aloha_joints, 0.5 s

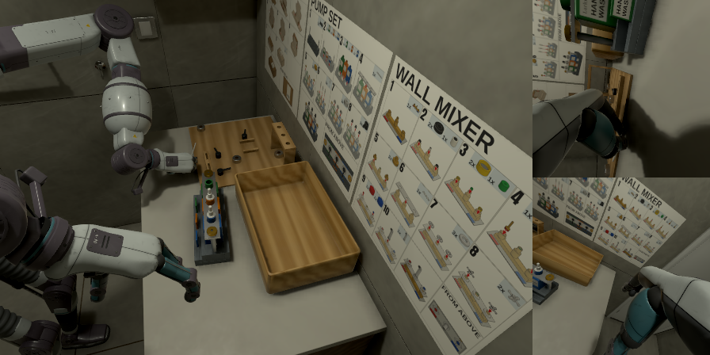R joints 61 60 -17 125 61 -99 38, 613 -354 1210, 1 0 -100, 100 0 1, 119, tips 21 -14 152, 30 130 154, 6 130 154. L joints 108 44 -130 124 18 -99 78, 604 299 899, 13 73 -67, -99 9 -9, 0, tips 21 -47 153, 25 -69 155, 8 -54 84. Torso joints 514. Camera 765 -637 1711, 10 72 -69, 99 -11 2
[1.889, 0.771, -2.265, 2.158, 0.314, -1.728, 1.353, 0.00, 0.021, -0.047, 0.153, 0.025, -0.069, 0.155, 0.008, -0.054, 0.084, 1.073, 1.056, -0.291, 2.176, 1.056, -1.727, 0.668, 1.00, 0.021, -0.014, 0.152, 0.030, 0.130, 0.154, 0.006, 0.130, 0.154, 0.514]

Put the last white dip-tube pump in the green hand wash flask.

[1.965, 0.802, -2.238, 2.220, 0.373, -1.749, 1.303, 0.00, 0.024, -0.064, 0.147, 0.027, -0.053, 0.148, 0.009, -0.055, 0.080, 1.068, 1.056, -0.291, 2.176, 1.055, -1.724, 0.668, 1.00, 0.021, -0.014, 0.152, 0.030, 0.130, 0.154, 0.006, 0.130, 0.155, 0.515]
